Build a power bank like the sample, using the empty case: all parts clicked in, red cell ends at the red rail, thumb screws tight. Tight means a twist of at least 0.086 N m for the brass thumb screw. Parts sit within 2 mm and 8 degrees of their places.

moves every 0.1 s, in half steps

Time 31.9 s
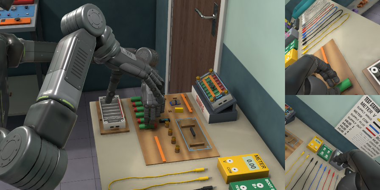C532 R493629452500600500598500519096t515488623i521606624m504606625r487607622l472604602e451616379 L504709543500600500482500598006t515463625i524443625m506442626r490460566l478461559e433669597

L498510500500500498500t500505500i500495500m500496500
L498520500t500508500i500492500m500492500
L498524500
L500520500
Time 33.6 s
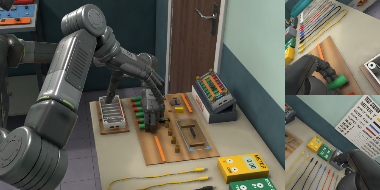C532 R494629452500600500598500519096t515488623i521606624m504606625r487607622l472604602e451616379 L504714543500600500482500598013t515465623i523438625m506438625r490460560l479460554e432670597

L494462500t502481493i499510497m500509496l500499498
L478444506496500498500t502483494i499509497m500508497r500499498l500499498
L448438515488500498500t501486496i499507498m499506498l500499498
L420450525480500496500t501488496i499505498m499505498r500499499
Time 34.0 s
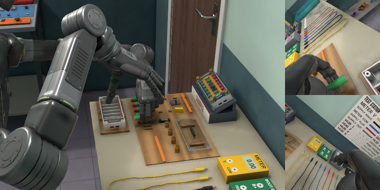C532 R494629452500600500598500519096t515488623i521606624m504606625r487607622l472604602e451616379 L498705545502600496482505598013t515466624i524438625m506437625r490459557l478459552e429668601

L402472529478500496500t501489496r499499499l500499499
L394490530476498496500t501491497m500504498r499499499
L396500528476498496500t501489497m500505498r500498499e385504558
L412508525478500498500t501484495i499508498m500507497e399496547
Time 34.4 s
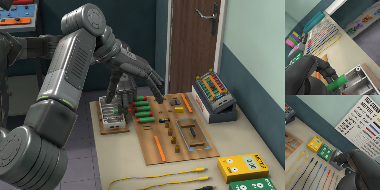C532 R493629452500600500598500519096t515488623i521606624m504606625r487607622l472604602e451616379 L479703550505598480482520596014t515466624i523438625m506437625r490458556l478458551e409670614

L438518517484500498500t502481493i499509497m499509496e430500527
L466520508
L486512502t502482494m500509497
Lt501483494m500508497
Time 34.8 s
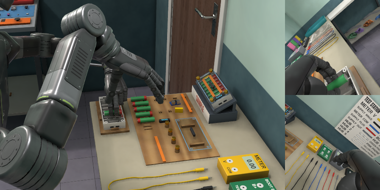C532 R493629452500600500598500519096t515488623i521606624m504606625r487607622l472604602e451616379 L473706551506597475482525595013t515466624i524438625m506438625r490457556l478458551e399670618

hold
Lt501484495i499508498
L498498500498502500500t501485495m500507497
L498504502488504498500i499507498
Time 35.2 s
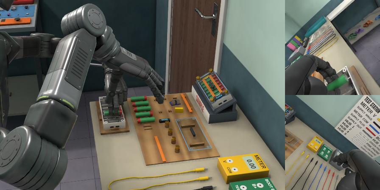C532 R493629452500600500598500519096t515488623i521606624m504606625r487607622l472604602e451616379 L473706551506596474482526595013t515466624i524438625m506437625r490457556l478458551e399670618

L496512504478506496500t501486496m500506498
L496514504480504496500t501488496i499506498
L496512502t501489496m499505498
L498506500t501490497i499505499
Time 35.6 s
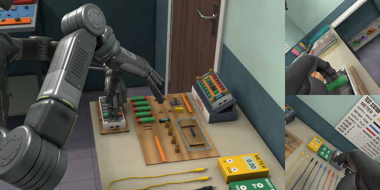C532 R493629452500600500598500519096t515488623i521606624m504606625r487607622l472604602e451616379 L473708552507593464485537592014t515466624i524438625m506437625r490457556l478458551e397673617

Li499504499
L498500498t501487496i499506498m500506498
L498500498
L498500500
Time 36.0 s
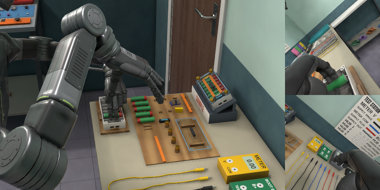C532 R493629452500600500598500519096t515488623i521606624m504606625r487607622l472604602e451616379 L472709552507593464485537592014t515466624i524438625m506438625r490457556l478458551e397673617

hold
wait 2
Lt501494498i500503499m500503499
Lt500499500i500501500m500501500
Lt500501500i500499500m500499500
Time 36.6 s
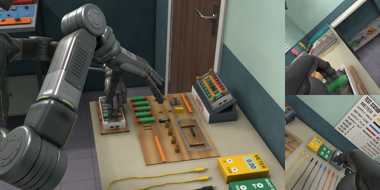C532 R493629452500600500598500519096t515488623i521606624m504606625r487607622l472604602e451616379 L472709552507593464485537592015t515467624i524438625m506437625r490457556l478458551e397673617

Lt500501500i500498500m500498500
Lt500501500i500498500m500498500
hold
L500494496506500500500t500502500r500501501l500501501
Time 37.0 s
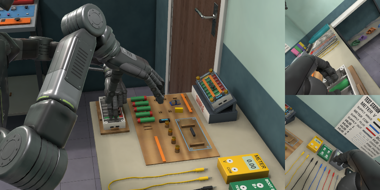C532 R493629452500600500598500519096t515488623i521606624m504606625r487607622l472604602e451616379 L472709552507593464485536592019t515469624i524436625m506435625r490457556l478458551e397673617

L500486492514502504500r500503503l500500503
L500480482526502506500t500502500r500502506l500501504
L502480472536502509500r500501504l501503504
L502488470534500506500t500501500i500499500r500500503l501502504
